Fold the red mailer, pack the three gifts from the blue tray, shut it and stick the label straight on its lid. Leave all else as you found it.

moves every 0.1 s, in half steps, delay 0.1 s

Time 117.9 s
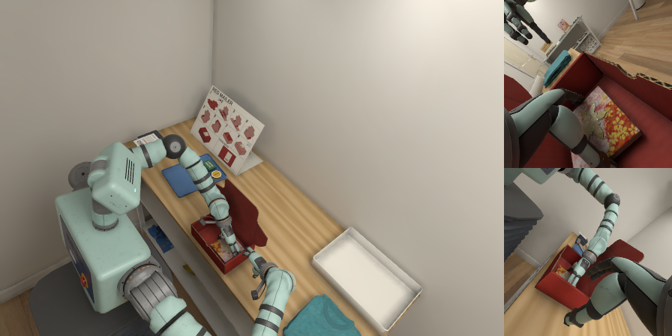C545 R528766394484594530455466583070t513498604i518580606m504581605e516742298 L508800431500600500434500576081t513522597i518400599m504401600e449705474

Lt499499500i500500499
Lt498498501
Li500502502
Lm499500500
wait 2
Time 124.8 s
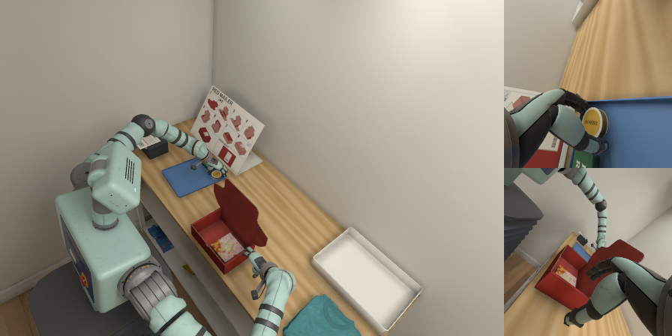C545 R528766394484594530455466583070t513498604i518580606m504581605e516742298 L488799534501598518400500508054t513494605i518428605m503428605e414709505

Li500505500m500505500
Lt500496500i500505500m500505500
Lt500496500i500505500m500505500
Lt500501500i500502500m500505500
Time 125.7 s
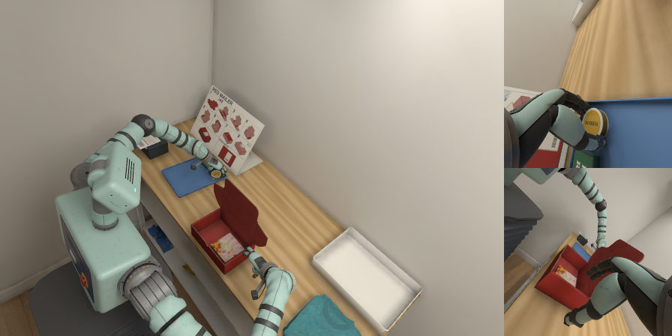C545 R528766394484594530455466583070t513498604i518580606m504581605e516742298 L488799534501598518400500508042t513489604i518434605m503435605e414709506

hold
hold
L498488498
L498478496
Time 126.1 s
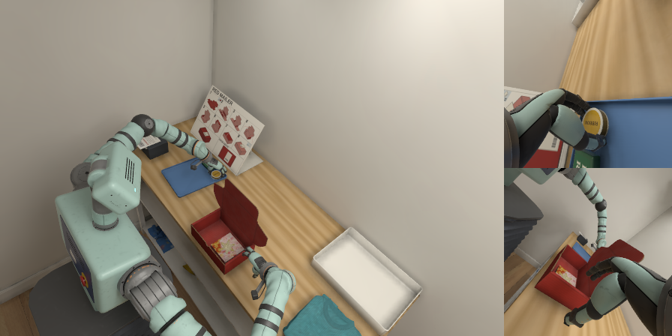C545 R528766394484594530455466583070t513498604i518580606m504581605e516742298 L488799534501598518400500508041t513489605i518435605m503436605e414709506

L493466489500502500500
L487460473500506500500
L477464448500512500500
L466472423500516500500
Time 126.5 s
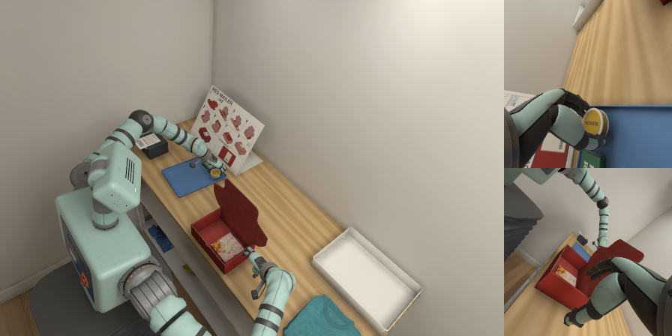C545 R528766394484594530455466583070t513498604i518580606m504581605e516742298 L487793531502598518401500510041t513489605i518435605m503436605e412702505

L460478408498520500500
L455482398498522500500
L455484396498522502500
L455482396498524502500
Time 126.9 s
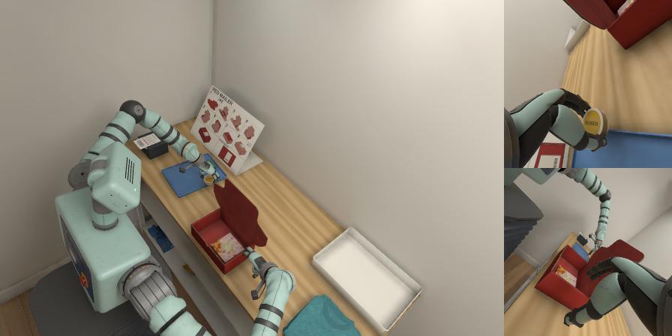C545 R528766394484594530455466583070t513498604i518580606m504581605e516742298 L479788512505598517403500524041t513489605i518435605m503436605e406691504

L455482394500524500500
L457482394500524500500
L467480397498524502500
L482474401498522502500
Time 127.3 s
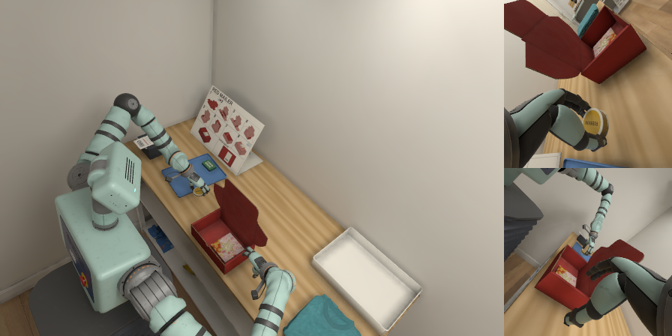C545 R528766394484594530455466583070t513498604i518580606m504581605e516742298 L470785489508598517409500541041t513489605i518435605m503436605e403683501

L506468407498522500500
L533466410498524500500e554468460
L553474414498524500500
L566484419500522500500
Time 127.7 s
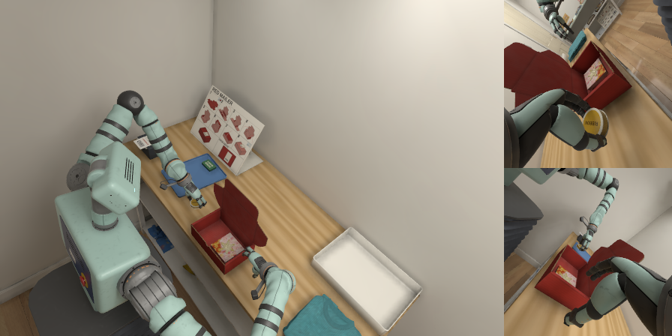C545 R528766394484594530455466583070t513498604i518580606m504581605e516742298 L472779468510598515417500556041t513489605i518435605m503436605e412675494

L571496424500522500500
L569508431498522500500
L555532448498522498500
L537556468500518498500
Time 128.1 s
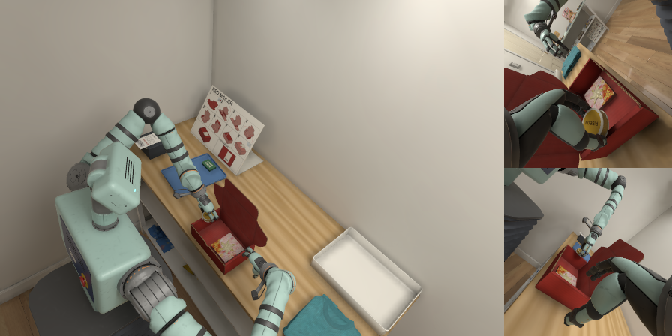C545 R528766394484594530455466583070t513498604i518580606m504581605e516742298 L487778451511599513427499569041t513489605i518435605m503436605e428676485

L519568486500512498500
L506568497
L498556500500502498500
L496540500
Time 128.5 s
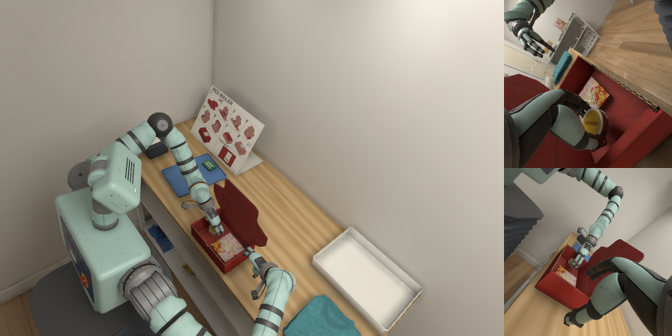C545 R528766394484594530455466583070t513498604i518580606m504581605e516742298 L493792447512599512434499575041t513489605i518435605m503436605e437691485

L496524500
L498512500
hold
L498504502
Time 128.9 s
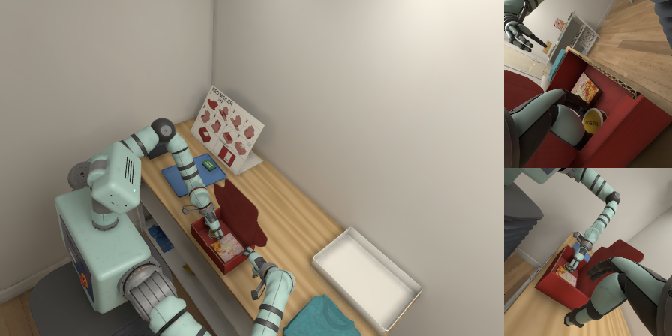C545 R528766394484594530455466583070t513498604i518580606m504581605e516742298 L493799447513598512435500576041t513490605i518435605m503437605e438697486

hold
hold
L498502502500500502500t500493500i499504500m501502500
Lt500499500i500500501m499500500
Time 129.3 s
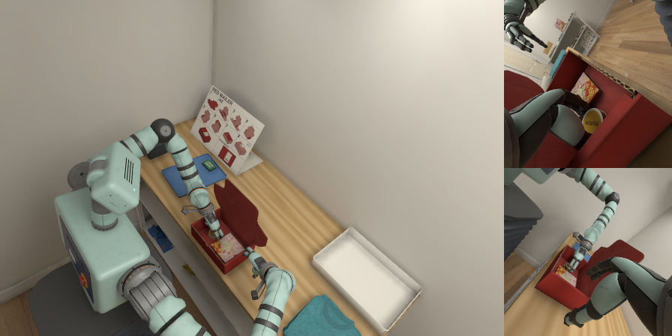C545 R528766394484594530455466583070t513498604i518580606m504581605e516742298 L493799447514598511435501576041t513490605i518435605m503437605e438697487

Lt500501500i500499500m500499500
Lt500501500i500498500m500498500
Lt500502500i500498499m500497500
L498502500t500502500i500497500m500496501
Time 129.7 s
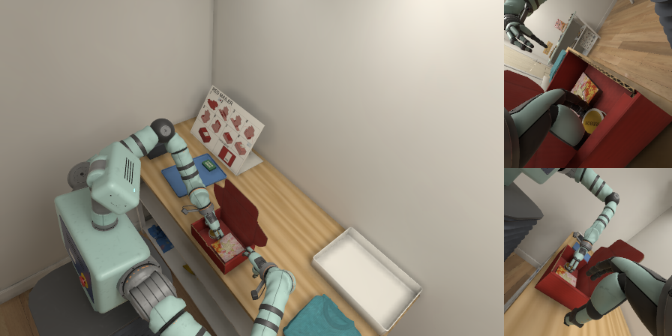C545 R528766394484594530455466583070t513498604i518580606m504581605e516742298 L493799447514598511435501576045t513492605i518434606m503436605e438697487

Lt500505500i500494500m500490501
Lt500504500i500493500m501488501
Lt500501500m501488501
Lt500499500i500498500m501491500
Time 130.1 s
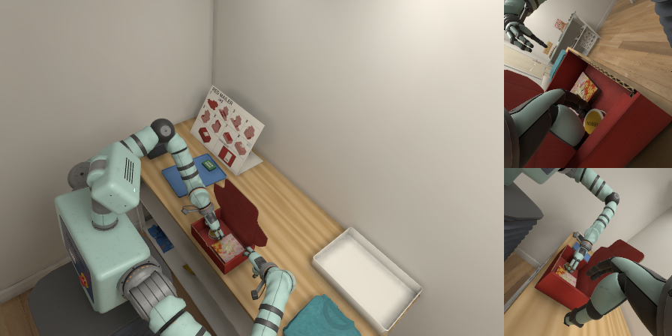C545 R528766394484594530455466583070t513498604i518580606m504581605e516742298 L493799447514598511435501576054t513496605i518428605m503430605e438697487

hold
Li500501500
Lt500499500m501499500
Lm501501500
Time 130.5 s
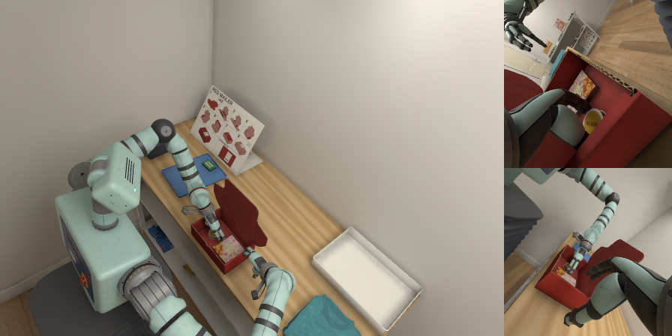C545 R528766394484594530455466583070t513498604i518580606m504581605e516742298 L493799447513598511435500576058t513495605i518427605m504422605e438697487

Lm501502500
L498490500m501503500
L496476500m500503500
L496452500m500503500
L494426501502500498500m499502500
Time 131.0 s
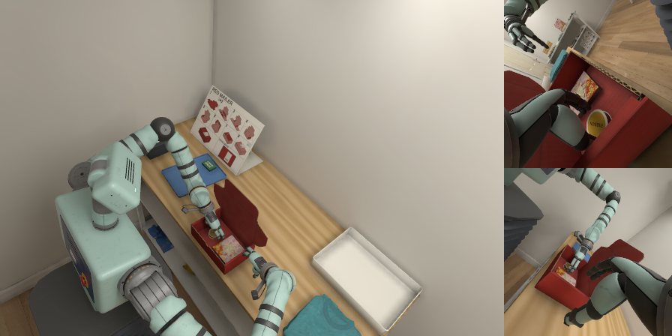C545 R528766394484594530455466583070t513498604i518580606m504581605e516742298 L493796447513598511435500576056t513495605i518427605m504425605e437695486

L485416508504500496500
L470422519504500496500
L454444539504500496500
L438470561505500493500
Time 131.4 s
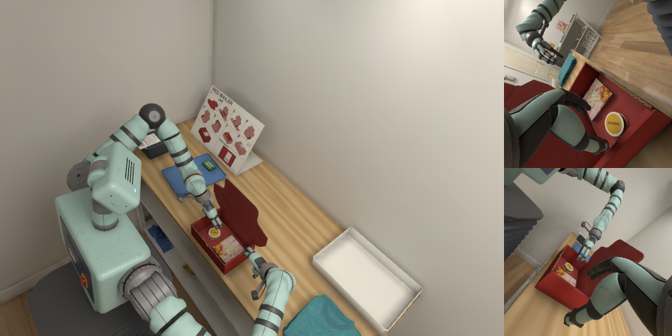C545 R528766394484594530455466583070t513498604i518580606m504581605e516742298 L489779450516598514435500576055t513495605i518427605m503426605e430681486

L429490576505502493500
L426502584506502495500
L435508591505500493500
L451510594507500493500
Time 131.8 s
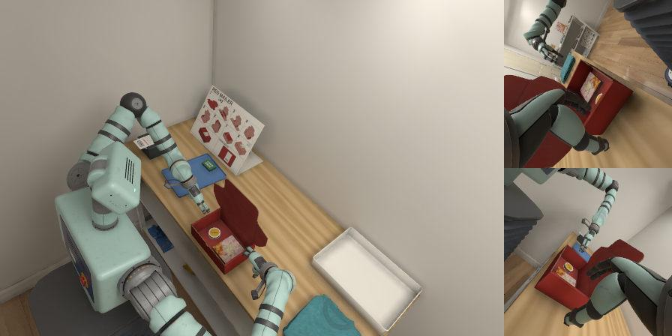C545 R528766394484594530455466583070t513498604i518580606m504581605e516742298 L474778467521596518435500576055t513495605i518427605m503426605e411679496

L472510599508500495500
L493508605506500495500e433552535
L505506608505500493500e441564532
L510504612507498493500
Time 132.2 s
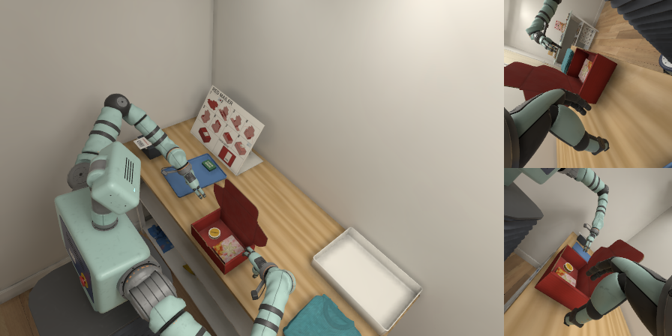C545 R528766394484594530455466583070t513498604i518580606m504581605e516742298 L470780489526594521436500576055t513495605i518427605m503426605e393688505

L510502612507498493500
L511502609507500493500
L511502609507500491500
L513504609507500491500
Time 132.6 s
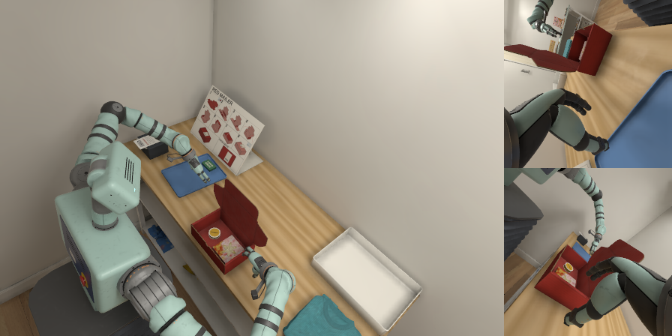C545 R528766394484594530455466583070t513498604i518580606m504581605e516742298 L473781514530592526436500576055t513495605i518427605m503426605e386700510

L513504609507500493500
L513504607507500493500
L514506597507498491500
L510512581505498493500
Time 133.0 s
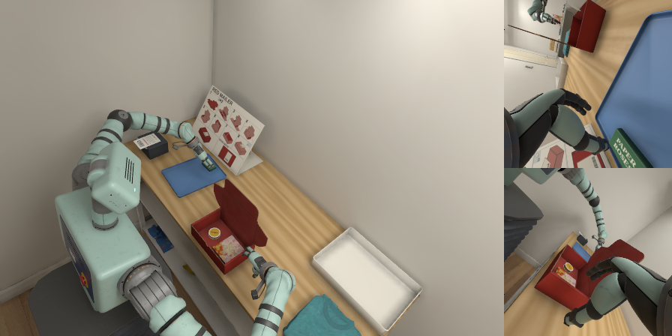C545 R528766394484594530455466583070t513498604i518580606m504581605e516742298 L476783538535589529436500577055t513495605i518427605m503426605e390710511

L508514555506500495500
L505512528
L503506508
L500500500502498498500
